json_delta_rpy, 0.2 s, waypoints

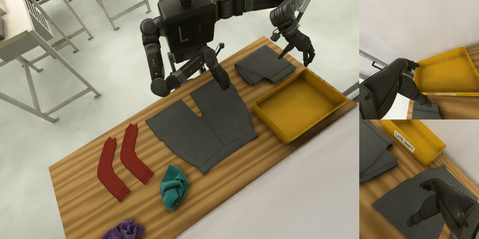R 319 101 900, -19 4 -98, 85 50 -14, 96, tips 15 -12 123, 21 106 124, 4 106 125, -13 107 122, -28 104 102. L 469 383 1102, 10 8 -99, -76 -63 -13, 96, tips 15 12 123, 21 -106 124, 4 -106 125, -13 -107 122, -28 -104 102. Base. Camera 905 -205 1786, -42 -1 -91, 27 95 -14

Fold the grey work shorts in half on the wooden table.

{"right": {"position": {"x": -27.4, "y": 27.2, "z": 1.6}, "rotation": {"roll": -1.1, "pitch": -4.7, "yaw": 4.3}}, "left": {"position": {"x": 0.0, "y": -0.1, "z": 0.6}}}
